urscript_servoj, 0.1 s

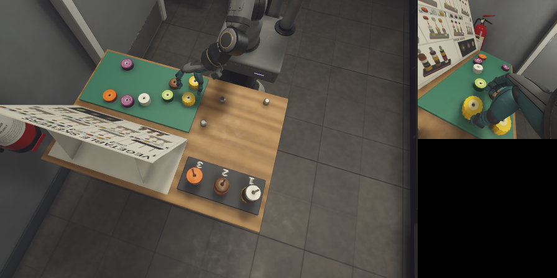R joints -24 -6 -21 136 -60 50 145, 404 -102 68, 39 -3 -92, -7 -100 0, 58, tips 12 4 105, 18 74 106, 3 75 106. Torso joints 448. Base. Camera 771 81 690, -33 -10 -94, -32 95 1
servoj([-0.4131, -0.0962, -0.3699, 2.3724, -1.0393, 0.8692, 2.5311])
rq_move(73)
set_thumb([0.012, 0.004, 0.105])
set_index([0.018, 0.074, 0.106])
set_middle([0.003, 0.075, 0.106])
set_torso([0.448])
set_base([0.000, 0.000, 0.0000])

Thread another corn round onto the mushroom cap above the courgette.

servoj([-0.4052, 0.0029, -0.3760, 2.3471, -1.0595, 0.8051, 2.5851])
set_base([0.000, 0.000, 0.0001])
